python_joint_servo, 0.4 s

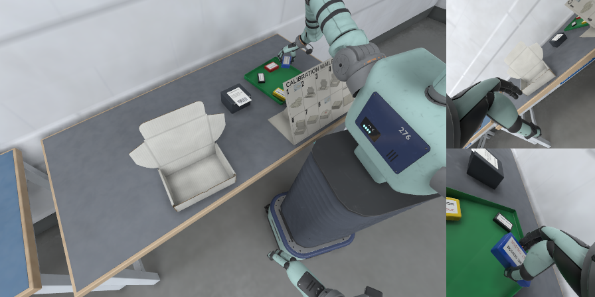R joints 10 111 -122 88 76 64 15, -9 -712 97, -5 -8 -100, 87 -50 0, 40, tips 13 10 104, 18 62 106, 3 62 105. L joints 126 85 -141 119 -3 20 84, 437 216 262, 12 -22 -97, -46 85 -26, 68, tips 13 1 104, 17 -79 105, 3 -79 105. Torso joints 282. Base. Camera 562 214 842, -10 -53 -84, -96 26 -5
right.servo_j([0.178, 1.930, -2.124, 1.536, 1.333, 1.125, 0.266])
right.gripper.move(0.040)
right.move_thumb(0.013, 0.010, 0.104)
right.move_index(0.018, 0.062, 0.106)
right.move_middle(0.003, 0.062, 0.105)
left.servo_j([2.199, 1.486, -2.467, 2.075, -0.059, 0.349, 1.465])
left.gripper.move(0.068)
left.move_thumb(0.013, 0.001, 0.104)
left.move_index(0.017, -0.079, 0.105)
left.move_middle(0.003, -0.079, 0.105)
torso.move(0.282)
base.move(0.000, 0.000, 0.000)

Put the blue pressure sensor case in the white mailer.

right.servo_j([0.284, 2.053, -1.955, 1.616, 1.288, 0.832, 0.361])
right.gripper.move(0.025)
right.move_thumb(0.014, 0.031, 0.101)
right.move_index(0.017, 0.047, 0.102)
right.move_middle(0.004, 0.055, 0.103)
left.move_index(0.017, -0.080, 0.105)
left.move_middle(0.003, -0.080, 0.105)
